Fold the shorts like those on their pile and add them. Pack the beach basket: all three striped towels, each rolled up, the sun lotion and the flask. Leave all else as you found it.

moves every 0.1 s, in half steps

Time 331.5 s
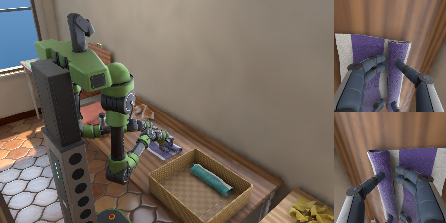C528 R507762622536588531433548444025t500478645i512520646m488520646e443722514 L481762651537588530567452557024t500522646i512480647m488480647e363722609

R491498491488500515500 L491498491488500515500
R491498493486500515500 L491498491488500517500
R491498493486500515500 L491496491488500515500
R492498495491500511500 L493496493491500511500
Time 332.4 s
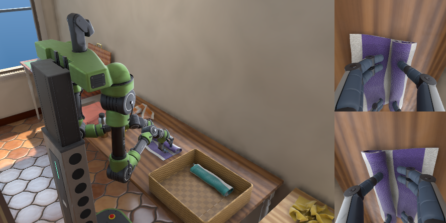C528 R505762620527593523428536440030t500476645i512523646m488523646e444722518 L479762649527593523572464560030t500524646i512477647m488477647e367722609

R500488500496500504500t500499500i500502500m500502500 L500490500496500504500t500501500i500498500m500499500
R500478500493500509500 L500478500493500509500
R500464502486500517500t500499500 L502466500486500517500i500499500m500499500
R502460502482500522500 L502460502482500522500
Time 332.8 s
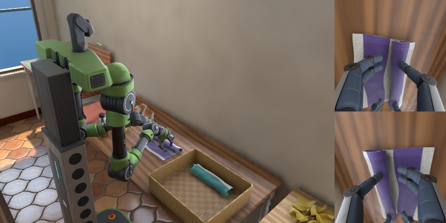C528 R505759620522596518426529439032t500475645i512525647m488525646e445723520 L479759649522596518573471562033t500525646i512476647m488476647e370723610

R507464507481500524500 L508464505479500524500
R515472512481500524500 L515472514482500522500
R528482523482500522500 L528482523482500522500
R539486532482500522500 L539486532482500522500
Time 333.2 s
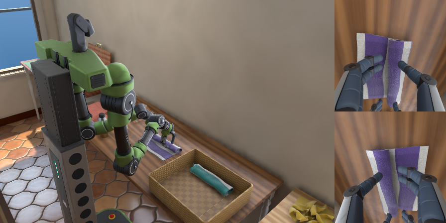C528 R508755622509599508424512436033t500475645i512525647m488525647e450723531 L482755651509599508576488564033t500525646i512476647m488476647e381723612

R544488539482500522500 L546488537482500522500
R546492539482500522500 L546492539482500522500
R541496534479500524500 L541494534479500524500
R533498528477500526500 L533498528477500526500
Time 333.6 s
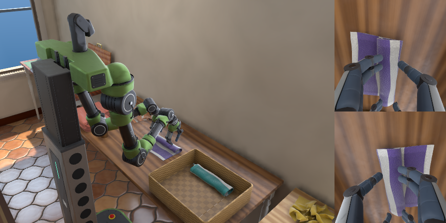C528 R515754629496600497423495436033t500475645i512525647m488525647e459720546 L489754657496600496576505564033t500525646i512476647m488476647e397720618

R526504521475500530500 L526504521477500530500
R520508516475500530500 L520508518475500530500
R517510512477500526500 L515510514477500528500
R511510509482500522500 L509510509482500522500
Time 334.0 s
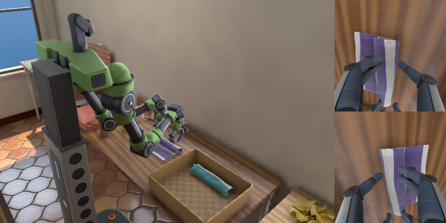C528 R519756631480597483426474438033t500475645i512525647m488525647e469715558 L492756660480596483574526562033t500525646i512476647m488476647e411715625

L504506504
L500502500495500506500
hold
L498498498
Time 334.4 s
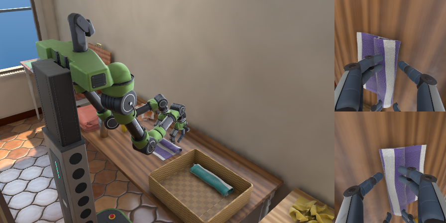C528 R519756631476595480427468439033t500475645i512525647m488525647e471713562 L493756660476595480573532561033t500525646i512476647m488476647e415713627

hold
hold
hold
R498504498 L498504500
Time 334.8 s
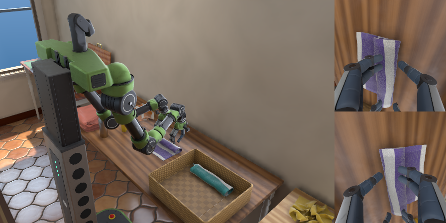C528 R519756632476595480427468439033t500475645i512525647m488525647e471713562 L493756660476595480573531561033t500525646i512476647m488476647e415713627

R498510498 L498508498
R498518498 L498518498500500502500
R498524498498500502500 L498524498
R498528498 L496530498498500502500
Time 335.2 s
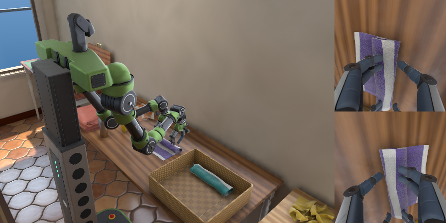C528 R519759631475595479427468439033t500475645i512525647m488525647e471713561 L493759660475595479572532561033t500525646i512476647m488476647e415713627

R498528498 L498530498
R496526498 L496526498
R496520498 L498520498
R498516500 L498516500
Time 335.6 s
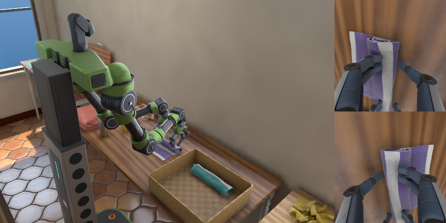C528 R519764631475594479427467440033t500475645i512525646m488525646e471713561 L493763660475594479572533561033t500525646i512475647m488476647e414714627

R498514500 L498514500
L498510500m500499500
hold
R498502498
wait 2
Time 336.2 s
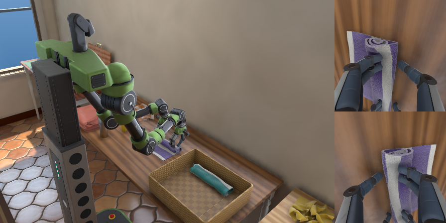C528 R519765631475594479427467440033t500475645i512525646m488525647e471713561 L493765660475594478572533561033t500525646i512475647m488476647e414713627

hold
Rm500500501
Lm500498501
Ri500500501
Rt500505500i500496500m500495500 Lt500494500i500506500m500504501
R496500498500500502500i500495500m500494500 L494502497500500502500m500505500
R494500495498500502500t500505500i500495500m500494500 L492502495t500494500m500505500
R494500495t500505500i500495500m500494499 L492502495498500502500t500494500i500506500m500506500
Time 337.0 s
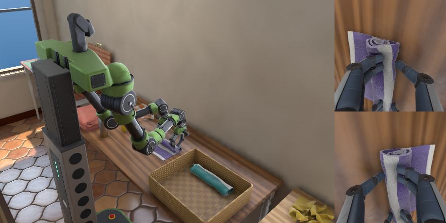C528 R518765631474594479428466440025t500479645i512521647m488521647e471713561 L492765660474594478572534561024t500520646i512479647m488480647e415713627

R494502495498500502500t500505500i500495500m500493499 L492502495t500494500i500506500m500505500
R492500495500500500500t500505500i500495500 L492500495t500494500i500506500m500505500
R493500493502500498500t500505500i500495500m500494500 L490498495502500498500t500494500i500507500m500505500
R491498493507500493500t500505500i500494500m500494500 L491496493507500493500t500494500i500507499m500505500
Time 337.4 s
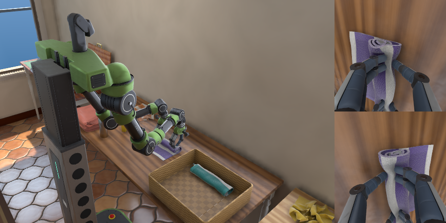C528 R517765630474594478428466440013t500486646i512517647m488516647e471713561 L491765659474594478572534561010t500512646i512485648m488486647e414714627

R491496491512500485500t500505500i500494500m500494500 L491496493514502485500t500494500i500507499m500505500
R489494491518500478500t500505500i500494500m500493500 L491494493518502478500t500494499i500507499m500505500
R491492491521500474500t500506499i500494499m500493499 L489492491521500476500t500493499i500506499m500506499
R493494493516500482500t500507499i500493499m500492499 L491494493516500482500t500493499i500506499m500506499
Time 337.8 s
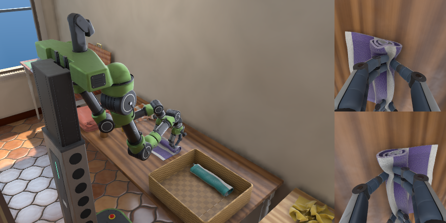C528 R516764629485598487425480437008t500488647i512513647m488513648e466717555 L490764658485598487575520563002t500508647i512489647m488488647e407717623

R496496496509500489500t500502499i500493499m500497499 Lt500499499i500507499m500507499
R498500498i500493499 Lt500499499
Ri500492499 Li500507499m500508499
Rt500504499i500497499m500497499 Li500508499m500508499
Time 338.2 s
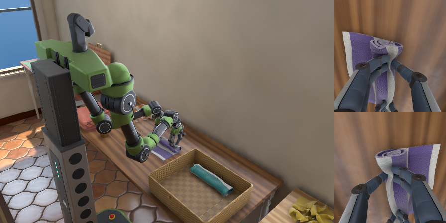C528 R516763629488599490424484437007t500487647i512510648m488512648e464718552 L490763658488599489576516563002t500511647i512492648m488491648e404718622

Rt500513494i500490495m500490496 Lt500495498i500504498m500504498
Rt500522489i500483492m500483493 Lt500485493i500511494m500511494
Rt500527485i500479489m500479490 L498500500t500476488i500518491m500518491
Rt500525486 Lt500472484i500522489m500522489
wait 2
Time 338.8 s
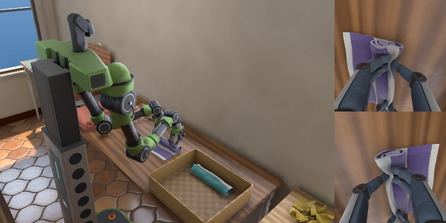C528 R516763629488599490424484437001t500490645i512509647m488509646e464718552 L490763658488599489576516563000t500509646i512493647m488492647e404718622

hold
R498498498505500494500 L498498500505500494500
R498494496509500487500 L496494498511500487500
R495490493518500478500 L494488495518500478500
R493484491523500470500 L491484493525500470500
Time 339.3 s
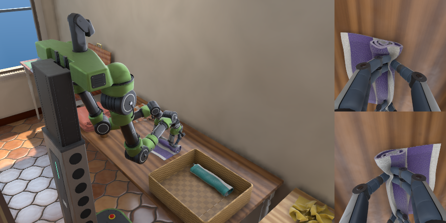C528 R516763629493600494424491436001t500490645i512508647m488509646e461719549 L490763658493600494576509564000t500509646i512493647m488492647e400719620

R489482489528500467500 L489480491528500467500
R487480489530500465500 L487480489530500465500
R483480486530500463500 L483478486530500463500
R482480484530500463500i500481491 L482480484530500463500
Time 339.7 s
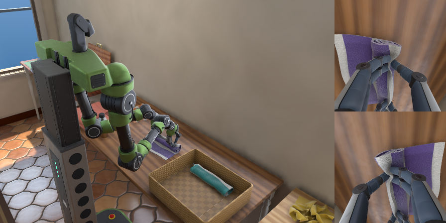C528 R515760628509599508424512436001t500490645i512508646m488509646e454722537 L489760657509599508576488564000t500509646i512494647m488492647e388722615

R478482480530500463500 L476482481530500463500
R476484477530500463500 L476486479530500463500
R472490477530500463500 L472490477530500463500
R472494475530500463500 L470494477530500463500
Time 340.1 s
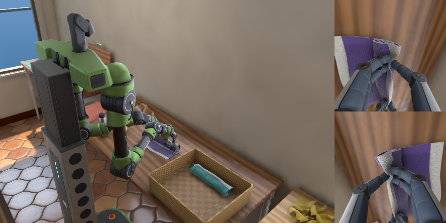C528 R512757625532591526430541442001t500490645i512508646m488508646e446723523 L486757654531591526570459559000t500509646i512494647m488493647e372723610

R469500475530500465500 L469498475530500465500
R467500472530498465500 L467500472530500465500
R467502472528498467500 L467502472530500467500i500520490
R467504472525498469500 L467506470527502469500
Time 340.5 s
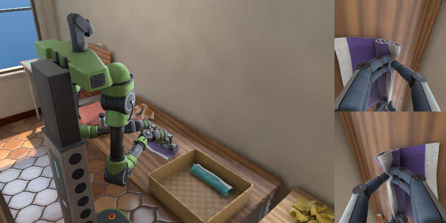C528 R507757621548578540440563450000t500490645i512507646m488508645e442721509 L481757651548578540559437551000t500509646i512494647m488493647e358721609

R467512472523498474500 L469512473523502474500
R469520475518500480500 L470520475516502480500
R474524479514500485500 L474524479512500485500
R482524484 L480522484507500491500
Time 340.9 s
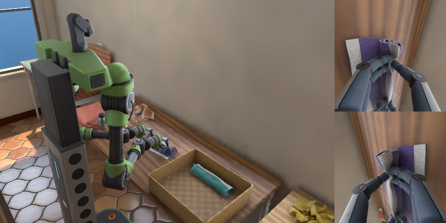C528 R502759618557567548449575457000t500490645i512507646m488508645e442719501 L476759647557567548551425543000t500510646i512494647m488493647e351719610

R489516491505500494500 L487516491505500494500
hold
hold
hold
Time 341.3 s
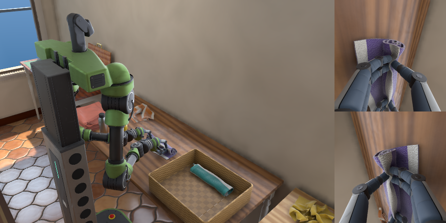C528 R501761617559564549451577459000t500490645i512507646m488508645e442719500 L475761645559564549550423541000t500510646i512494646m488493647e349719611

hold
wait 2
R498500496493500509500t500522487i500484492m500485493 L496500498493498509500t500475486i500518491m500518491
R496498496484500518500t500513493i500493496m500493497 L494498497484498518500t500486492i500508495m500509495
R495498493477500528500t500500499i500503500m500503501 L494498495477500526500t500500497i500496499m500497499
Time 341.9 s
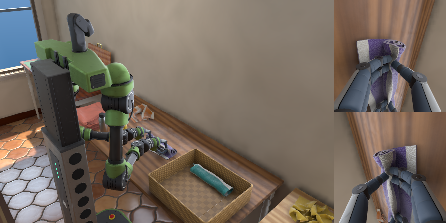C528 R501761616555570546446571455001t500489645i512508646m488508645e442719500 L474761645554570546553429545000t500510646i512494646m488493646e350719611

R492496495475500530500t500494500i500508501m500507501 L492496495475500530500t500506499i500491500m500492500
R493498493475500530500t500494500i500508501m500507501 L493498493475500530500t500507500i500490501m500492500
R492498495477500530500t500494500i500506500m500506500 L493498493475500530500t500506500i500492501m500493500
R492498497482498522500t500498500i500502500m500502500 L497498494482502522500t500503500i500497500m500497500
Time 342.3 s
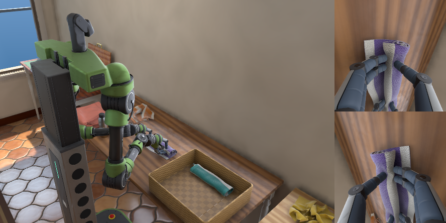C528 R500762615542584535436555447016t500483645i512516647m488516646e441720503 L473762644542584535564445554016t500517645i512484647m488484646e352720610

Lt500500501m500499500
Rt500502499i500498499m500498499 Lt500499500i500501500
Rt500507497i500494498m500495498 L498500498t500494498i500504499m500504499
Rt500511496i500491497m500492497 Lt500490496i500508498m500508498
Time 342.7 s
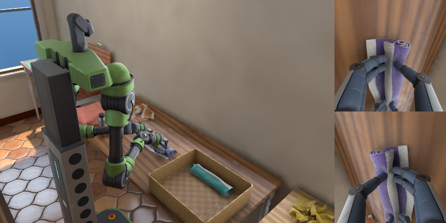C528 R499762615539586533434551444009t500487643i512513645m488513645e441720504 L473761644539586533566449555011t500514645i512486646m488486646e353720609

Rt500510496i500492497m500492497
Rt500506498m500494498 Lt500496499i500504499m500504499
Rt500502500i500498500m500498500 Lt500500501i500501500m500501500
Rt500499501i500500501m500500501 Lt500501501i500500501m500500501
Rt500498501i500501501m500501501 L498500498t500501501m500499501
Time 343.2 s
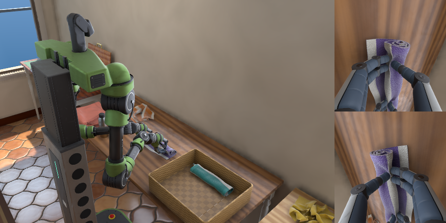C528 R499762615539586533434551444003t500490643i512510645m488510645e441720504 L473762644539586533566449555005t500511644i512489646m488489646e353720609

Rt500498501m500501501 Lt500501501
Rt500498502i500501501m500501501
Rt500498502m500501501 L500500500
Ri500501501
hold
Lt500501500i500499500
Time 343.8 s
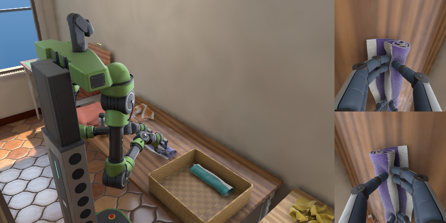C528 R499762615539586533434551444007t500487645i512511646m488512646e441720504 L473762644539586533566449555006t500512645i512490646m488489646e353720609

R498500498498500502500t500499500i500501500m500501500 L498500498498500502500t500502500i500498500m500499500
R496500496493500507500t500495500i500505500m500505500 L494498495493500507500t500506501i500494501m500495501
R493498493491500513500t500491500i500510500m500510500 L493498493491500513500t500510501i500490501m500490501
R491498493488500515500t500490500i500510500m500510500 L491498493488500515500t500510500i500490500m500490500
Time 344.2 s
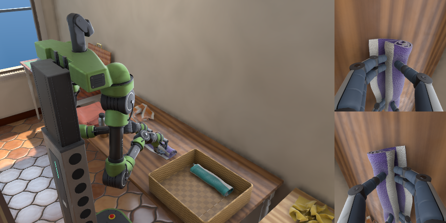C528 R499762614536588530433547443016t500483645i512516646m488516646e441720505 L472762643536588530568453557016t500517646i512484647m488484647e354720609

R491498493486500517500 L491498493486500517500
R491498493486500517500 L491498493486500517500i500496500m500496500
R493498493488500515500 L493498493488500515500t500501500
R494498495i500501500
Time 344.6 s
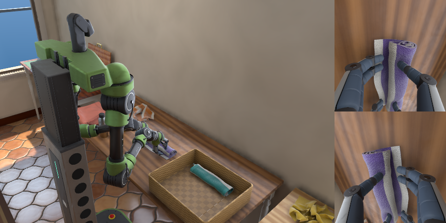C528 R497762613527593523428536440030t500476645i512522647m488523646e442721508 L471762642527593523572464560030t500524645i512477647m488477647e357721609

hold
hold
hold
R500488500496500504500t500498500i500503500m500503500 L498488500496500504500t500502500i500497500m500497500
R500476500493500507500 L500476500493500507500
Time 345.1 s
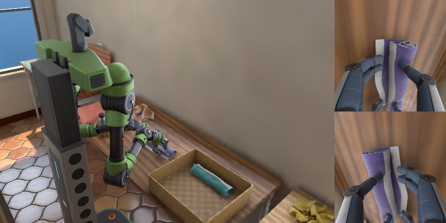C528 R497762613526594522428534440030t500476645i512523647m488523646e442721508 L471762642526594522572466560030t500524645i512477647m488477647e358721609

R502464502486500515500t500498500i500502500 L502464500486500515500t500502500
R502460502484500520500 L504460502484500520500
R507464507482500522500 L509464507482500522500
R517472514479500524500 L519472514479500524500
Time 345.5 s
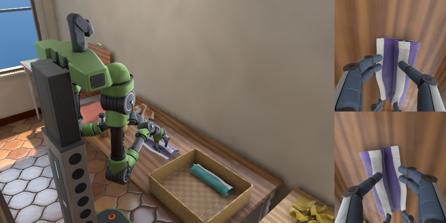C528 R497756613517598514425522437035t500473645i512525647m488526646e443722515 L471756642517598514575478563035t500526645i512475647m488474647e365722609

R530482525480500522500 L530482525479500524500
R541486534480500522500 L541486534479500524500
R546490539482500522500 L546490539482500522500
R546492539481500524500 L546492537482500522500
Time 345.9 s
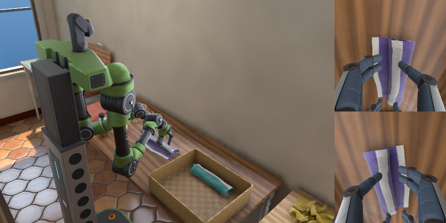C528 R502754618504600503423505436035t500473645i512525647m488526646e450723531 L476754647504600503576495564035t500526645i512474647m488474647e381723612

R539496532479500526500 L539496532479500526500
R531500525475500530500 L530500525477500530500
R524504521473500531500 L524504521473500531500
R520508516473500531500 L518510516473500531500
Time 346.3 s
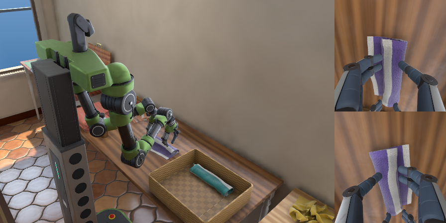C528 R508754622490599492424487436035t500473645i512525647m488526646e459720546 L481754651490599492576513564035t500526645i512474647m488474647e397720618

R515510512477500528500 L515510512477500528500
R509510507482500522500 L509510507482500522500
L504504502489500513500
R500502500495500508500
